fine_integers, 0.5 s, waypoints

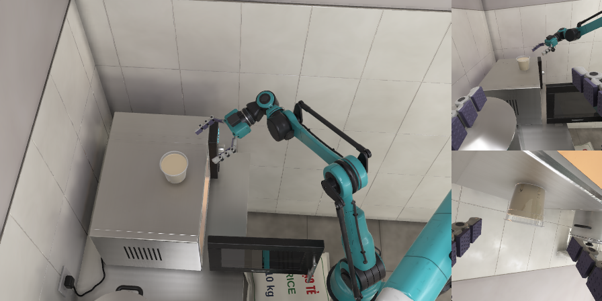R 551 -538 384, 79 50 -36, -54 84 0, 116. L 576 126 537, 6 -100 -7, -99 -7 12, 116. Camera 411 405 1968, 4 -51 -86, -100 -7 0
55133,-53787,38359,-5435,18769,3806,11580,57595,12576,53743,13595,-11349,11287,11599

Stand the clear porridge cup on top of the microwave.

54627,-54101,38717,-5454,18733,3823,11600,57656,12555,53721,13590,-11351,11295,11600
